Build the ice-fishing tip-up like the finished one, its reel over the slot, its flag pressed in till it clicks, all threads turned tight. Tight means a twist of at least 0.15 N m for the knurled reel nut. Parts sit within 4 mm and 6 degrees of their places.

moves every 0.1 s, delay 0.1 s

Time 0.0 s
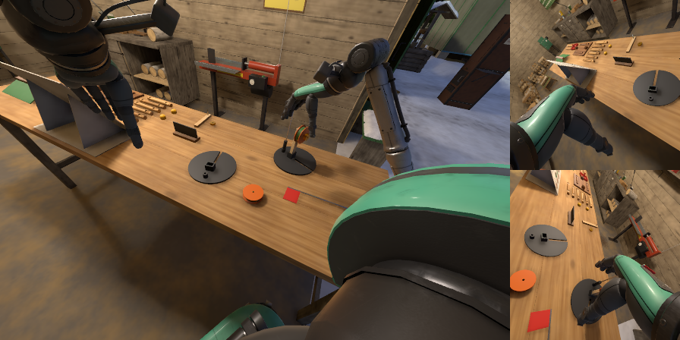C544 R538563368499600501442499581096t515488623i521606624m504606625r487607622l472604602e593573303 L443549325500600500559500419096t515512623i521394624m504394625r487393622l472396602e403521242 E464537

hold
R500502500 L500503500e500509503
R500509500e498510501 L499510501e499526508
R499518501e496520503 L499519501e499541512
R499525501499500499500e495527503 L499525501499500499500e499548513
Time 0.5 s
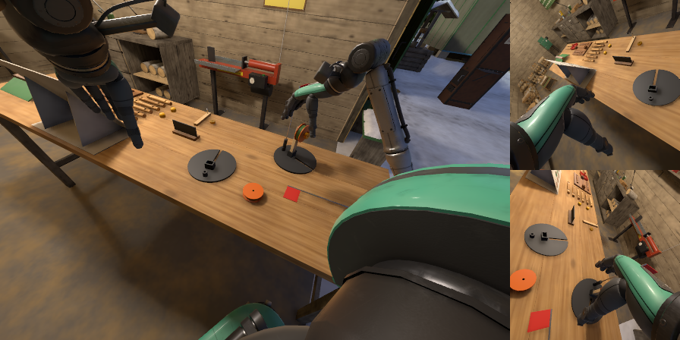C544 R538563367500600501442499581096t515488623i521606624m504606625r487607622l472604602e593572303 L443549325500600500559500419096t515512623i521394624m504394625r487393622l472396602e403524243 E464537

R499527501e495529502 L499528501e499548513
R500524501e496527502 L500525501e500543512
R500521500e497526503 L500521500e500538512
R500520499e496525504 L500519499e500537512
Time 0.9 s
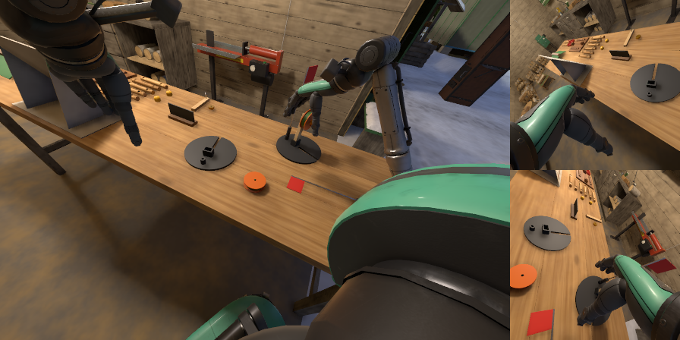C547 R542564363500600500442500582096t515488623i521606624m504606625r487607622l472604602e594573298 L446550321501600499559499419096t515512623i521394624m504394625r487393622l472396602e406533244 E464537

R500520499e496526504 L500520499e501537512
R500519500e496525505 L500519500e501535512
R500517500e496524506 L500518499e499529511
R501515499e496523507 L501515498e496520509
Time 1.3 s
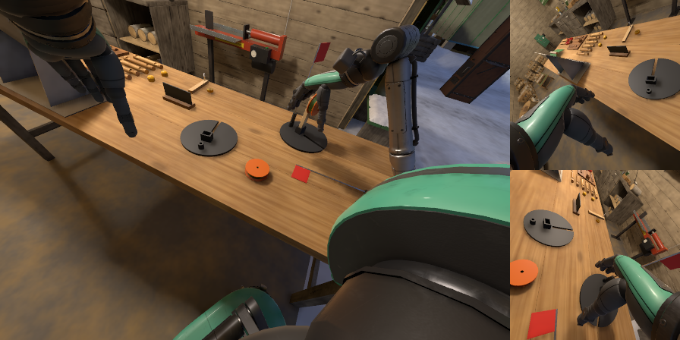C549 R545561358500600500443500582096t515488623i521606624m504606625r487607622l472604602e596572295 L450547317501600499558499419096t515512623i521394624m504394625r487393622l472396602e409537245 E464537

R501509498501500501500e497520509 L502508498e496511509
R501501498e498510506 L502500498501500501500
hold
hold
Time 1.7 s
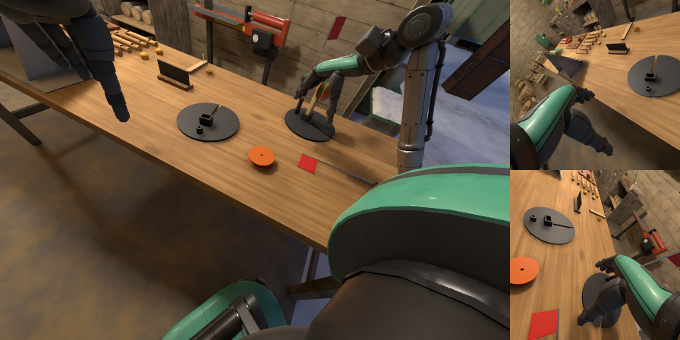C551 R549555354499600501443499582096t515488623i521606624m504606625r487607622l472604602e598572294 L453541313500600500558500418096t515512623i521394624m504394625r487393622l472396602e410534245 E464537

hold
hold
hold
Lr500502501
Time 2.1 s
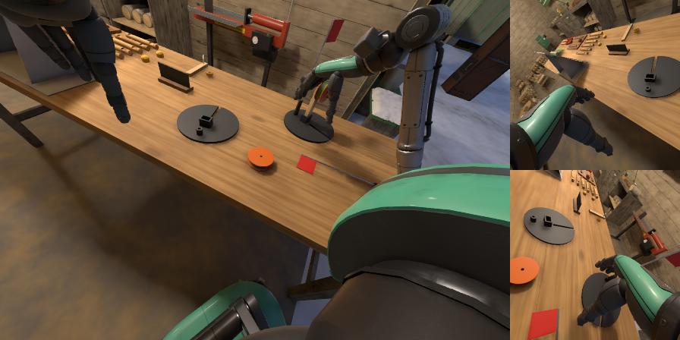C550 R549555354499600501443499582096t515488623i521606624m504606625r487607622l472604602e597572294 L453542313500600500558500418096t515512623i521394624m504394625r487393622l472396602e410534246 E464537

Li501500500m501500500r500525500l501510505
Li502500500m502500500r501555484l504540505
Li502500500r502560458l507562484
Lr502539446l506553457
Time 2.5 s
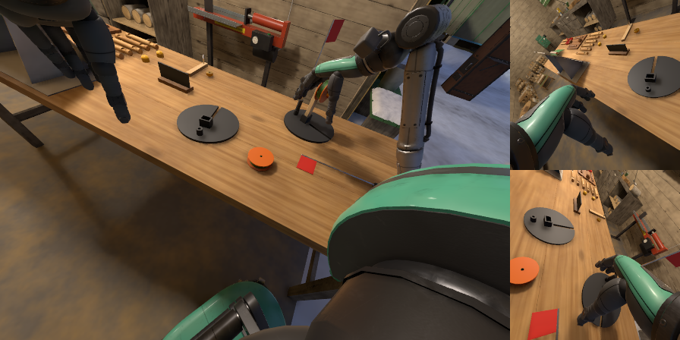C550 R549555354499600501443499582096t515488623i521606624m504606625r487607622l472604602e597572294 L453542313500600500558500418096t515512623i522395624m505394625r488435615l474422610e410534246 E464537

Ll503525456
Li501500500l500503472
Lr500500496l500500492
R500500500 Ll501500498
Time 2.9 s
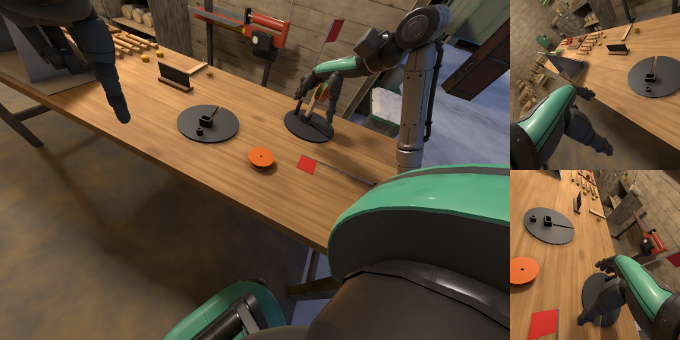C550 R549555354499600501443499582096t515488623i521606624m504606625r487607622l472604602e597572294 L453542313500600500558500418096t515512623i524394624m506394625r490460567l478461562e410534246 E464537

Rr500498500 Ll501500498
Ri501500500m501500500r500475500l501490505
Ri502500500m502500500r501445484l504460505
Rr502440459l507438484
Ri502500500r503461446l506447457
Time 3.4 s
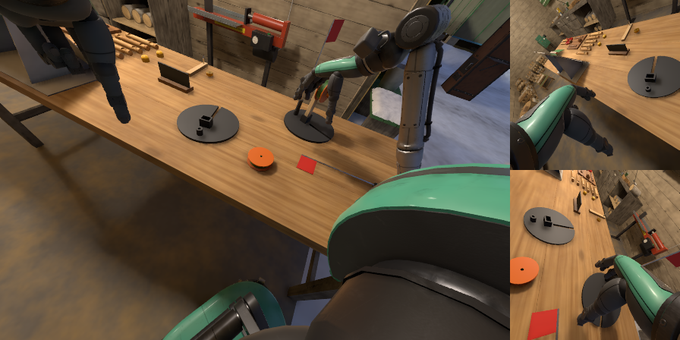C550 R549555354499600501443499582096t515488623i522605624m505606625r488579621l473590608e597572294 L453542313500600500558500418096t515512623i524395624m506394625r490460567l479461560e410534246 E464537

Rr502487461l503475456
Rl500497475
Rr500500496l500502492
Rl501500496 E503500
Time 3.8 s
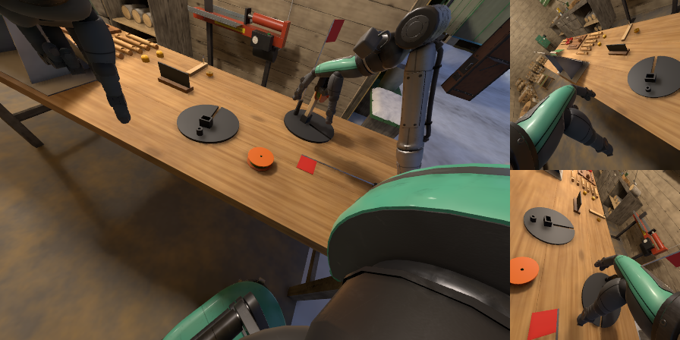C550 R549555354499600501443499582096t515488623i524605624m506606625r490540568l478538564e597572294 L453542313500600500558500418096t515512623i524395624m506394625r490460567l479461560e410534246 E464537

Rr500500499l501500496 E520497
Rl500500498 E550492
Rl500500499 E585486
E613481
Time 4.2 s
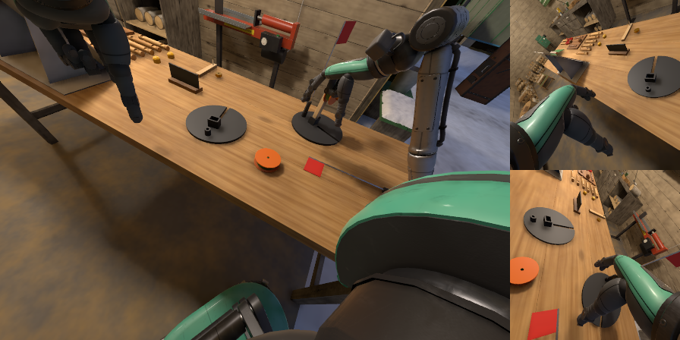C551 R557555350500600501449499586096t515488623i524605624m506606625r490540566l479539560e602572287 L459542316500600500552500414096t515512623i524395624m506394625r490460567l479461560e411534252 E468537

E627478
E625479
E606482
E573488
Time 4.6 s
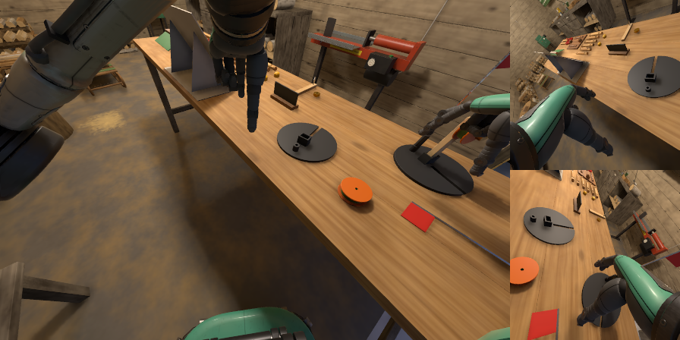C549 R607556309500600501495499600096t515488623i524605624m506606625r490540566l479539560e617573232 L504542324500600500506500400096t515512623i524395624m506394625r490460567l479461560e432535289 E497532

hold
hold
hold
hold
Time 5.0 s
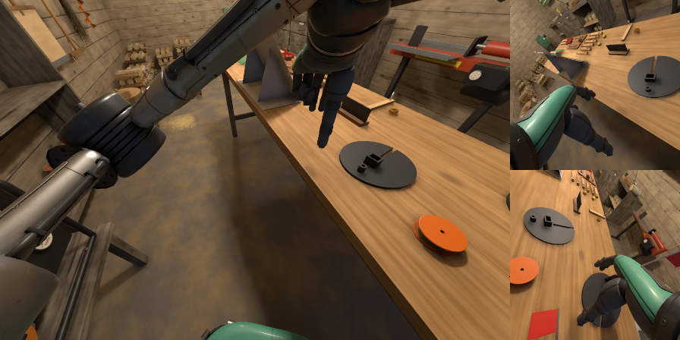C546 R623557281500600501519499598096t515488623i524605624m506606625r490540566l479539560e615573204 L527543320500600500482500402096t515512623i524395624m506394625r490460567l479461560e448536303 E511530

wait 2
R499499500500499500500i500498501 L499499500i500502501
R493497502500495500500t500506501i500491501m500494500e504493497 L496494501t500494501i500509501m500506500e494492501
R483495505500490500500t500511501i500486501m500488500e508485493 L491486502t500489501i500515501m500512500e488481500
R468493511500482500500t500511501i500488500m500488500e512476491 L481474504t500489501m500512500e478468499
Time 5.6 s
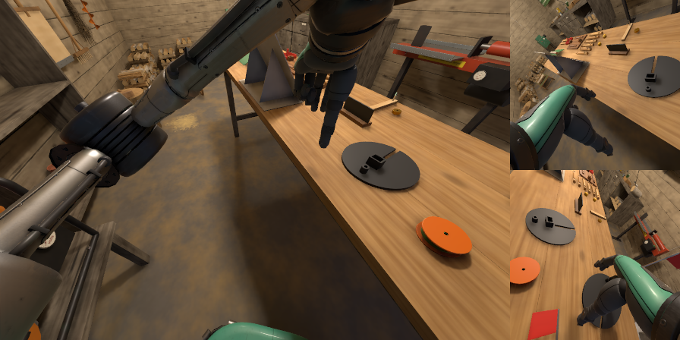C546 R622556281500600501516499599096t515489623i524602625m506605625r490540566l479539560e615572203 L526542320500600500482500402096t515511623i524398625m506395625r490460567l479461560e447535304 E511530

R454493515500476501500t500513500i500490499m500488500e513473498 L473462505t500487500i500510499m500512500e470458495
R445498518499473501500t500513500i500489500m500488500 L468455506t500487500i500511500m500512500e465451489
R441503519500473501500t500513500i500488500m500488500 L467452506t500487500i500512500m500512500e464451484
R441510519500473501500t500513500i500487500m501488500e509479512 L467453507t500487500i500512500m500512500e468454480
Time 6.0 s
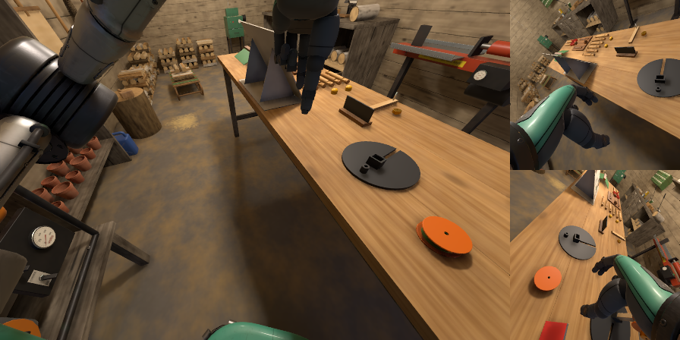C546 R605554287500600500484500599067t515505624i524586625m506589625r490540566l479539560e621562202 L516528322500600500482500402067t515495624i524414625m506411625r490460567l479461560e436518302 E511530

R443515519500473501500t500511500i500495500m501488500e509476514 L470458506t500490500i500505500m500511500e473462478
R449517518501475501500t500503500i500495500m500495500e508472514 L478468504t500497500i500504500m500505500e481471482
R455519515501477502500t500502500m500496500e502495523 L486480502t500498500m500503500e489481488
R464517513501480502500t500499500i500499500e495518531 L494490501t500496499i500504499m500503499r500500499e495490493
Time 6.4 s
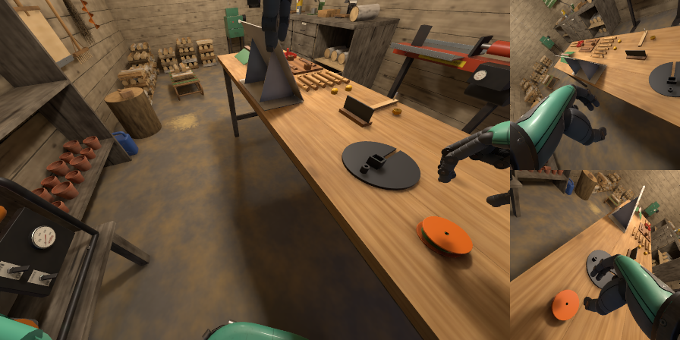C546 R581560295501600499448501586042t515518624i524576625m507575625r490540566l479539560e625549207 L504511324500600500482500402043t515483624i524424625m506424625r490460567l479461560e424502293 E511530

R474513510501485501500t501515498i499493499m500492498r500500498l500500498 L498497501t500501500i500501500m500501500
R486507506501491500500t500502500i500499500m500499500r499500500l501500500 L500499501t500495500i500502500m500503500
Ri500501500 Lt500500501i500499500m501499500
R499500499t499495501r500500501l500500501 Lt500499500i500499500
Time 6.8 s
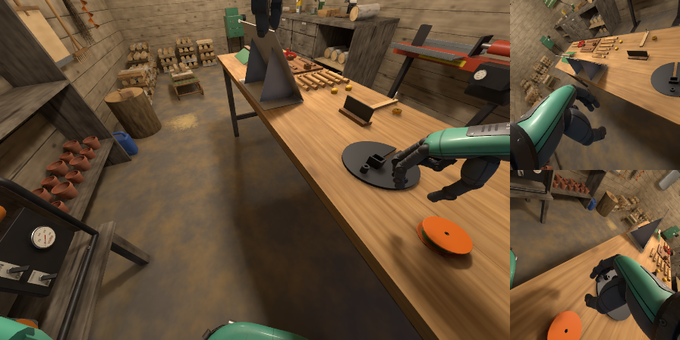C546 R569566299500600499430501572030t516525624i523570625m506570624r490540565l479539559e623556218 L502508325500600500482500402040t515481624i524427625m506426625r490460566l479461560e423499291 E511530

R500500499 Lm500499500
hold
B500501497
B501503490
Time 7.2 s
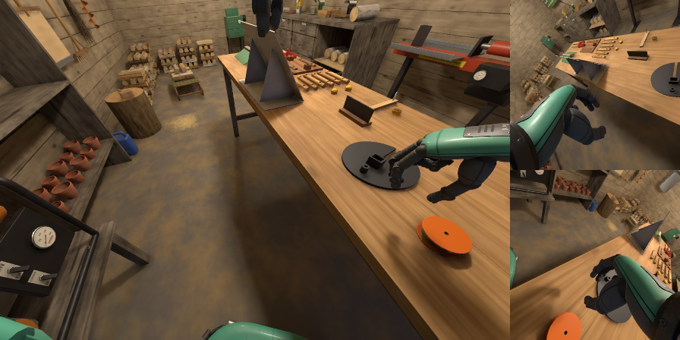C546 R569566299500600500430500571038t515520625i524574625m507573625r490540566l479539560e623556218 L502508325500600500482500402039t515480624i524426625m506426625r490460566l479461560e423499291 E511530

B502505480
B502508470
B503510461
B504512453
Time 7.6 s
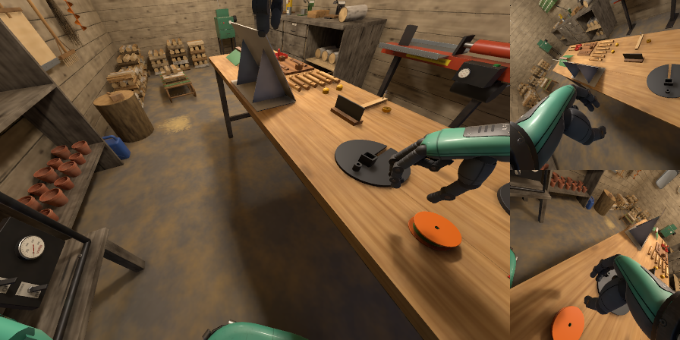C546 R569566299500600500430500571038t515520625i524574625m507573625r490540566l479539560e622556216 L503508325500600500482500402039t515480624i524426625m506426625r490460566l479461560e424499293 E511530

B505514445
B505516438
B506518432
B506519427
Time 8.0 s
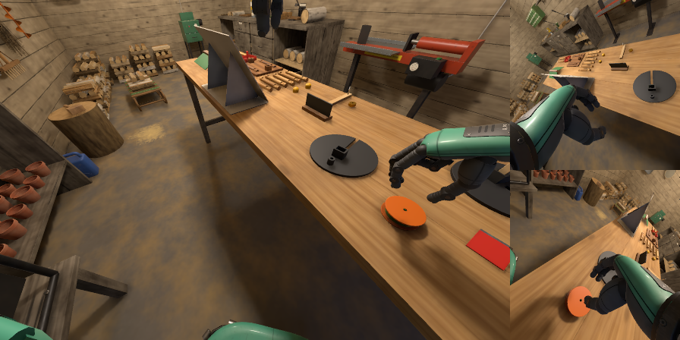C546 R569566299500600500430500571038t515520625i524574625m506573625r490540566l479539560e623556218 L503508325500600500482500402039t515480624i524426625m506426625r490460566l479461560e423499291 E511530

B507520422
B507521420
L500500500 B507521418
B507521417
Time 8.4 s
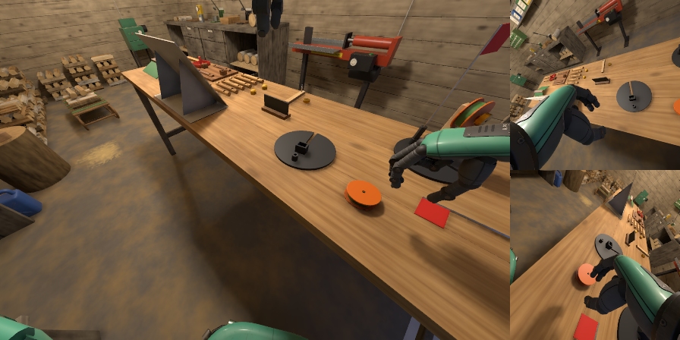C546 R569566299500600500430500571038t515520625i524574625m507573625r490540566l479539560e623556218 L503508325500600500482500402039t515480624i524426625m506426625r490460566l479461560e423499291 E511530

B508521418
B507521420
B507520423
B506519426
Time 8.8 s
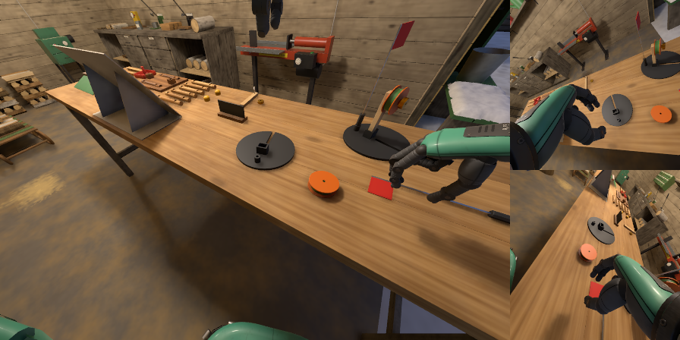C546 R569566299500600500430500571038t515520625i524574625m506573625r490540566l479539560e623556218 L502508325500600500482500402039t515480624i524426625m506426625r490460566l479461560e423499291 E511530

B506518431
B505516438
B505514445
B504512452
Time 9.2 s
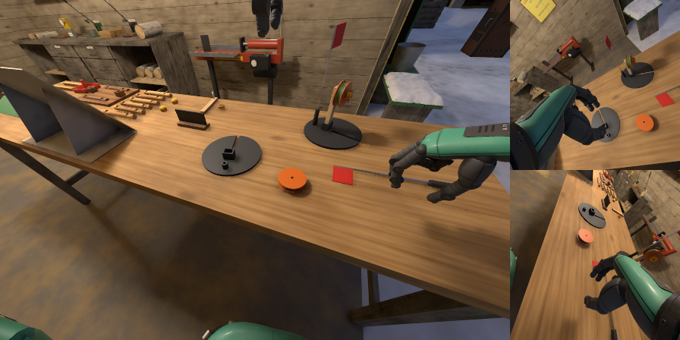C546 R569566299500600500430500571038t515520625i524574625m506573625r490540566l479539560e623556218 L502508325500600500482500402039t515480624i524426625m506426625r490460566l479461560e423499291 E511530

B503511460
B502508470
B502505480
B501503489
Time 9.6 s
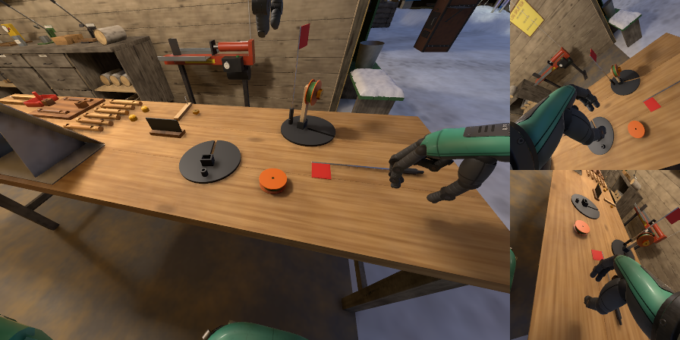C546 R569566299500600500430500571038t515520625i524574625m506573625r490540566l479539560e623556218 L502508325500600500482500402039t515480624i524426625m506426625r490460566l479461560e423499291 E511530

B500500497
B499497502
B498494506
B497490509
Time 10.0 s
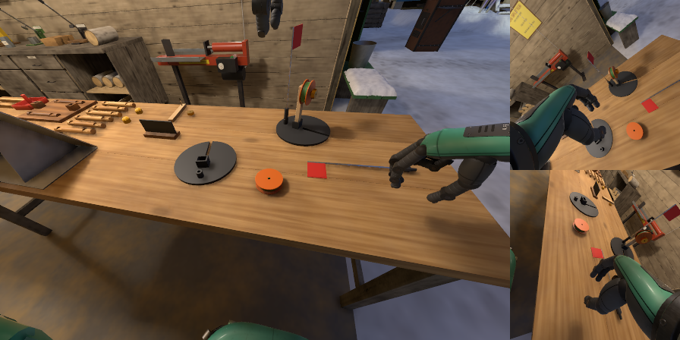C546 R569566299500600500430500571038t515520625i524574625m506573625r490540566l479539560e623556218 L502508325500600500482500402039t515480624i524426625m506426625r490460566l479461560e423499291 E511530

B497486511
B497483514
B496480517
B494477520
